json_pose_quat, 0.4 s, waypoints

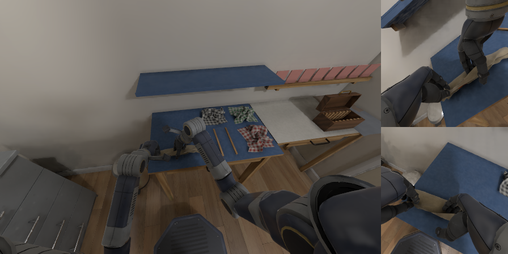R 452 11 854, -39 31 -87, 92 5 -39, 47, tips 15 16 124, 21 78 125, 4 78 125, -12 78 122, -28 81 110. L 448 105 871, 13 -9 -99, -99 7 -14, 0, tips 15 -42 125, 22 -55 127, 4 -48 126, -13 -47 121, -28 -49 109. Base. Head -9 49. Camera 110 -11 1442, 65 -10 -75, -15 -99 0
{"right": {"position": [0.452, 0.011, 0.854], "rotation": [0.255, -0.687, -0.680, 0.029], "gripper": 0.047, "thumb": [0.015, 0.016, 0.124], "index": [0.021, 0.078, 0.125], "middle": [0.004, 0.078, 0.125], "ring": [-0.012, 0.078, 0.122], "little": [-0.028, 0.081, 0.110]}, "left": {"position": [0.448, 0.105, 0.871], "rotation": [0.017, -0.678, 0.731, -0.077], "gripper": 0.000, "thumb": [0.015, -0.042, 0.125], "index": [0.022, -0.055, 0.127], "middle": [0.004, -0.048, 0.126], "ring": [-0.013, -0.047, 0.121], "little": [-0.028, -0.049, 0.109]}, "base": [0.000, 0.000, 0.000], "head": [-0.149, 0.850]}

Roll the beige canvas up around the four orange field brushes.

{"right": {"position": [0.442, -0.003, 0.853], "rotation": [0.252, -0.685, -0.683, 0.034], "middle": [0.004, 0.079, 0.125], "little": [-0.028, 0.080, 0.110]}, "left": {"thumb": [0.016, -0.059, 0.119], "index": [0.020, -0.043, 0.122], "middle": [0.005, -0.042, 0.123], "little": [-0.027, -0.050, 0.109]}, "head": [-0.151, 0.850]}
